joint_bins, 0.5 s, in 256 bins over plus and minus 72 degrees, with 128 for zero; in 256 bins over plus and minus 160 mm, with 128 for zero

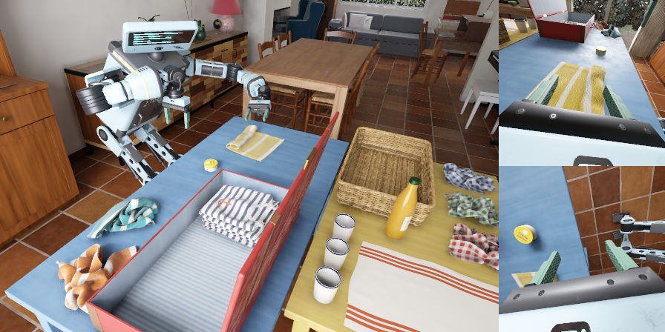R joints 145 55 -91 117 107 -99 -28, 446 -254 161, 0 -1 -100, -100 -1 1, 85. L joints 116 39 -90 74 -22 44 -91, 663 88 102, 18 -94 -30, -98 -14 -15, 84. Torso joints 287. Base. Camera 1235 -1241 740, -34 77 -54, 90 43 4

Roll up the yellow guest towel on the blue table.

128 128 128 128 128 128 128 198 122 134 138 119 116 158 121 195 127 128 128 128
